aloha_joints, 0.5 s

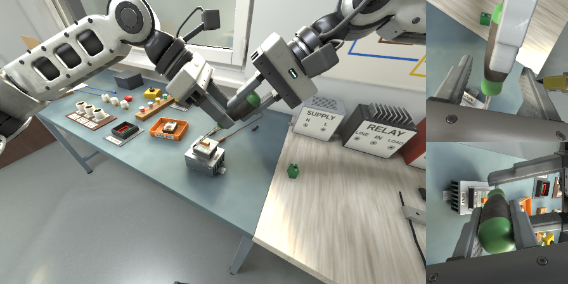R joints 118 42 -100 107 -47 55 58, 403 -15 241, 0 67 -74, 0 74 67, 29. L joints 86 40 -65 109 110 -70 -20, 403 9 230, 0 -71 -71, -100 0 0, 56. Torso joints 379. Base. Head 6 42. Camera 123 9 399, 74 8 -67, 11 -99 0
[1.507, 0.691, -1.133, 1.899, 1.921, -1.222, -0.350, 0.51, 2.053, 0.725, -1.753, 1.872, -0.822, 0.955, 1.010, 0.26, 0.379, 0.000, 0.000, 0.000, 0.108, 0.734]

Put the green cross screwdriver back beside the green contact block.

[1.496, 0.671, -1.148, 1.901, 1.894, -1.202, -0.339, 0.00, 2.052, 0.727, -1.753, 1.873, -0.823, 0.953, 1.009, 0.17, 0.379, 0.000, 0.000, 0.000, 0.109, 0.733]
